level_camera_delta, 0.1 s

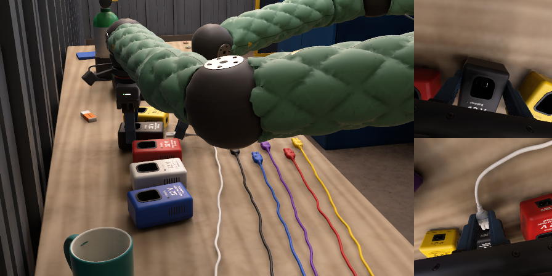R -61 447 1089, -34 94 -2, 5 0 -100, 18. L -168 447 1085, 0 100 0, -4 0 100, 64. Camera 479, 0 39 92, 100 0 0

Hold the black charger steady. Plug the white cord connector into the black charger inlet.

R494500499500500500482 L500500500500500500490
